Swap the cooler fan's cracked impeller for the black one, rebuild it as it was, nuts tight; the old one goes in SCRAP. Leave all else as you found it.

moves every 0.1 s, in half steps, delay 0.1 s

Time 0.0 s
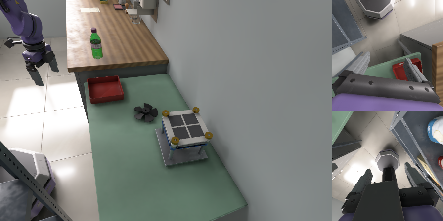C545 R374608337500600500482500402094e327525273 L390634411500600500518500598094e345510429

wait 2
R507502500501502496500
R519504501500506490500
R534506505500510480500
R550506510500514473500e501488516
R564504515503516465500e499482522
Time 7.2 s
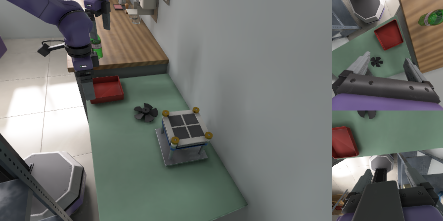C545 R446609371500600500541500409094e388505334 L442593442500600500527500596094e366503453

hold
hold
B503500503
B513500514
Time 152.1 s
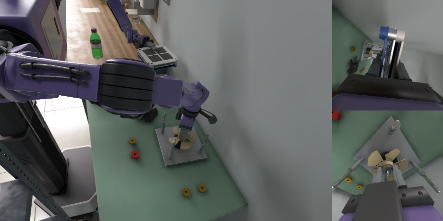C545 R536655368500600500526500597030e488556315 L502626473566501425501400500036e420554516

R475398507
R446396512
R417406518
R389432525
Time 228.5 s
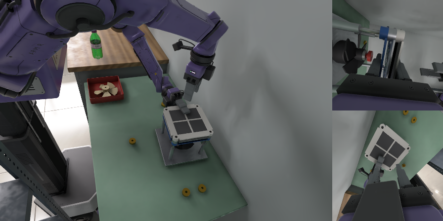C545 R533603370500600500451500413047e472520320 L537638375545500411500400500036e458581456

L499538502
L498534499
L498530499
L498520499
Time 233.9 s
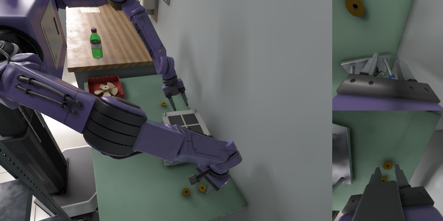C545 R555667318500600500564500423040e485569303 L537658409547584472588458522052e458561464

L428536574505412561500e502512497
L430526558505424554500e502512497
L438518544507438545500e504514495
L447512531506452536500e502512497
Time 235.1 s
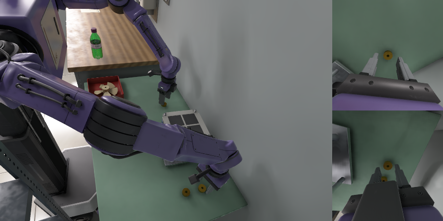C545 R555667318500600500564500423040e485569303 L518667428500600500551500586052e458564464

R500518500 L500520500
R500536500 L502536501
R500546500 L502548501
R503546500 L503548502
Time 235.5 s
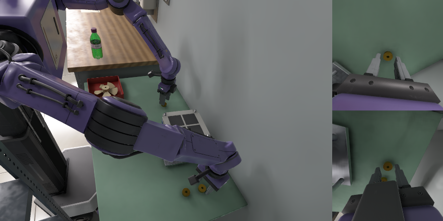C545 R555670318500600500564500423040e485570304 L518670428500600500551500586040e459566463

R500532500 L500534500
L500518500
hold
R500500500500500500460 L497500500500500500460
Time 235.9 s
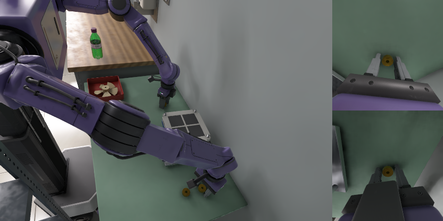C545 R555676318500600500564500423040e486574307 L518676428500600500551500586040e459571461

hold
L500500500
hold
hold
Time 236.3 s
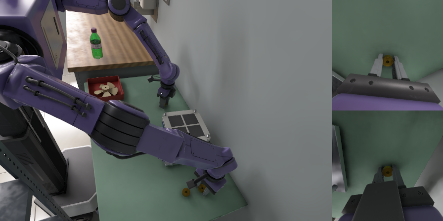C545 R555676318500600500564500423027e486574307 L518676428500600500551500586029e459571461

hold
hold
Le498516516
Le493530532
Le490540540
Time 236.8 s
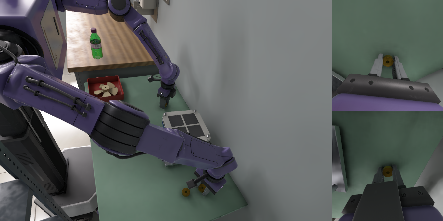C545 R555676318500600500564500423027e486574307 L518676428500600500551500586029e459572461

Le489546539
Le487550535
Le482554534
L500500500e480556530
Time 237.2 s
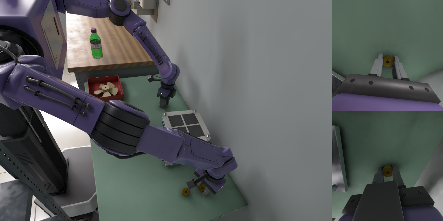C545 R555676318500600500564500423027e486574307 L518676428500600500551500586029e457579468

R500488500500492500500 L500488500500490500500e484540525
R500468500500480500500 L501466498501476498500e491508523
R500440503500458500500 L499436487500448500500e504472515
R500414507500430500500 L498410469500416500500e511442506
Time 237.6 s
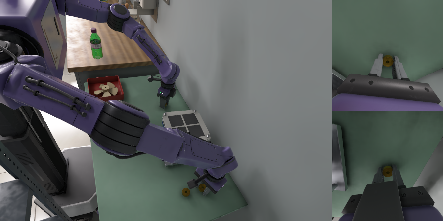C545 R555675318500600500566500425027e486573306 L518675428500600500549500587029e455586472

R500394517500404500500 L496396448500388500500e514426488
R500384527500388500500e481450469 L495394432500372500500e514424471
R502382541500380500500 L495398419500366500500e518422456
R504388555499378502500 L492406412500364500500e514430443
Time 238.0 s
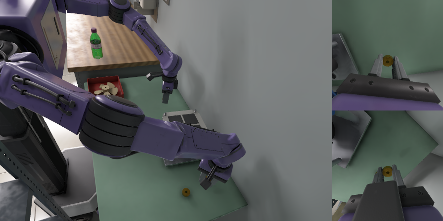C545 R555661320500600500590500456027e484565301 L518661423500600500504500600029e457575471

R506394569499376502500 L493408405499364502500e509428434
R505402581499376502500 L494412401499364502500e505438426
R504414592500390500500 L493416398500376500500
R505424598500414500500 L493422395500396500500
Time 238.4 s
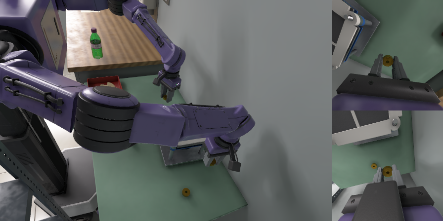C545 R556641331500600500595500532027e483560300 L517644406500600500427500568029e459564461

R506438599500444500500 L493428395500426500500
R507452592502470501500 L492436402
R505466581 L494450414498482499500e492498430
R504476565 L497466430e493512445
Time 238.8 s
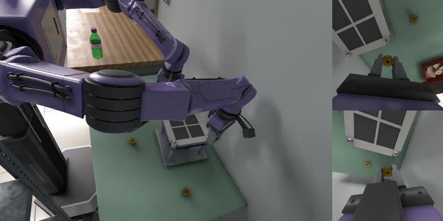C545 R557630346500600499574500567027e485556307 L516631389499600500403499526029e458557446

R503484547 L497482450
R503492527
hold
hold
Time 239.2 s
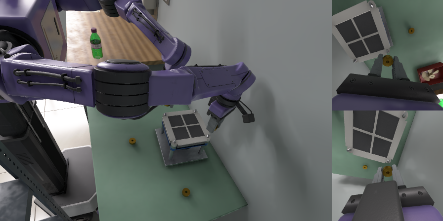C545 R557627355500600500573500568027e487555313 L516627380500600500403500524029e457558439

hold
R500514500 L500516500
R500532500 L502534501
R499548502498500499500 L502548501
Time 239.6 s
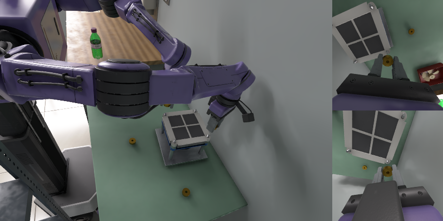C545 R557628356500600500573500568027e487555313 L516628380500600500403500524029e457559438

R499554502 L502554501
R499550502 L502550501
R498544499 L499546502
R498536499 L499536502
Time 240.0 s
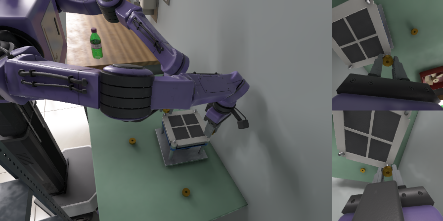C545 R557637356500600499573500568027e488558314 L516637380500600500403500524029e457563437

R500526500 L499528502
R499516502 L500516500
hold
hold
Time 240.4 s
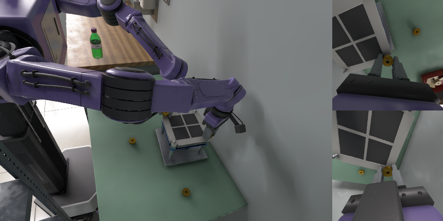C545 R557641356500600499573500568027e489560315 L516641380500600500403500524029e457565437

R500500500
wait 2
R500500500500544500500e500500500 L500502500502540501500e499514502
R500500500500588500500 L500502500502578501500
R500500500500622500500 L500502500500610500500
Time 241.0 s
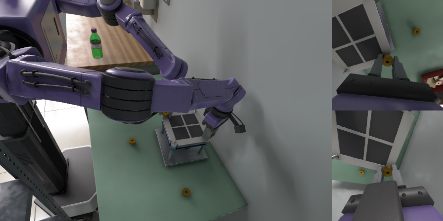C545 R557641356500600499576500565027e489560315 L516641380500600500404500528029e457566436

R500500500501634498500 L500502500500622500500e504518508
R500500500501638498500 L500502500500626500500
R499500502501638498500e500482510 L500502500500626500500
R497500500501638498500 L500502500500626500500
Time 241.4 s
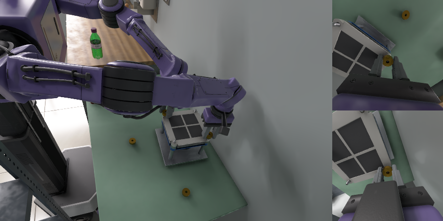C545 R557641356500600499600500499027e489557317 L516641380500600500439500580029e458568438

R497500500501638498500 L500502500500626500500e500518507
R497500500501638498500 L500502500500626500500
R497500500500640500500 L500502500500626500500e499520504
R497500500500640500500 L499502502500626500500
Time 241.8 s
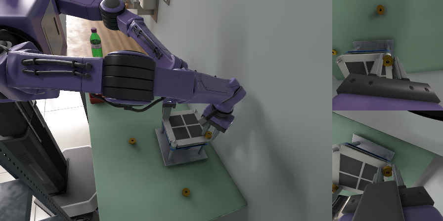C545 R557641356500600500577500436027e489554319 L516641380500600500497500600029e458571439

R499500502500638500500e501482523 L499502502500626500500e499520504
R499500502500638500500 L499502502500626500500
R499500502500638500500 L499502502500624500500
R499500502500640500500 L499502502500624500500e500520500
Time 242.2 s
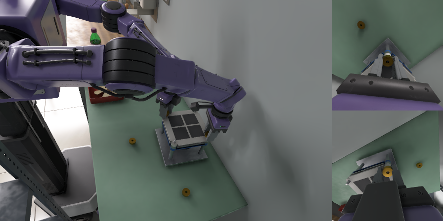C545 R557641356500600500509500400027e489550323 L516641380500600500563500578029e458574439

R499500502500638500500 L499502502500626500500
R499500502500638500500e498484526 L499502502500626500500
R499500502501638498500 L499502502500626500500
R499500502501640498500 L500502500500626500500
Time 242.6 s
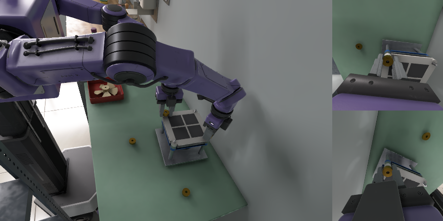C545 R557641356500600500429500430027e489547328 L516641380500600500599500510029e458576439

R499500502501632498500 L500502500500620500500e496514502
R499500502501596498500 L500502500500586500500
R499500502500552500513 L500502500500548500511
R499500502500520500500
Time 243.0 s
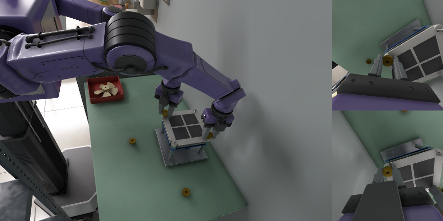C545 R557641356500600500400500495027e488545333 L516641380500600500585500447029e457578439

hold
hold
R502500501501492498500 L500500503500494500500
R500500500500456500500 L500500503500460500500
